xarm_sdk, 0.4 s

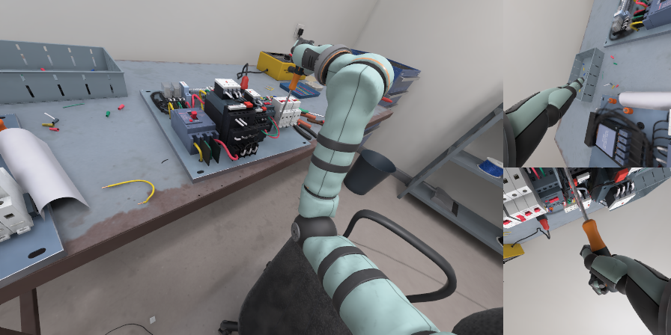R 732 -386 275, 71 -65 27, 70 69 -18, 0, tips 55 74 64, 17 34 56, 5 35 61. L 676 209 234, -5 27 -96, -98 15 9, 24, tips 47 -87 63, 22 -121 81, 4 -127 89. Base. Head -28 15. Camera 347 -44 315, 61 -45 -65, -41 -88 24
right.set_servo_cartesian([732.0, -386.0, 275.5, -32.8, 71.1, -76.7])
right.set_gripper_position(0)
right.move_thumb(55.2, 73.7, 63.6)
right.move_index(16.7, 34.0, 55.9)
right.move_middle(5.1, 35.3, 61.4)
left.set_servo_cartesian([675.7, 209.0, 234.0, 174.6, 15.0, -100.0])
left.set_gripper_position(253)
left.move_thumb(46.9, -87.0, 62.9)
left.move_index(22.2, -120.6, 81.2)
left.move_middle(3.7, -126.6, 88.7)
base.move(0.0, 0.0, 0.0)
head.move(-28.1, 15.0)

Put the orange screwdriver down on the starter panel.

right.set_servo_cartesian([728.8, -399.7, 279.2, -33.3, 71.0, -65.5])
right.move_thumb(32.2, 86.6, 53.5)
right.move_index(15.8, 37.4, 48.2)
right.move_middle(4.8, 39.7, 54.1)
left.set_servo_cartesian([676.3, 208.3, 232.8, 174.5, 15.0, -100.0])
left.set_gripper_position(256)
left.move_thumb(47.4, -87.1, 62.8)
left.move_index(22.1, -120.5, 80.8)
left.move_middle(3.7, -129.1, 84.9)
base.move(0.0, -0.1, 0.0)
head.move(-28.0, 15.1)
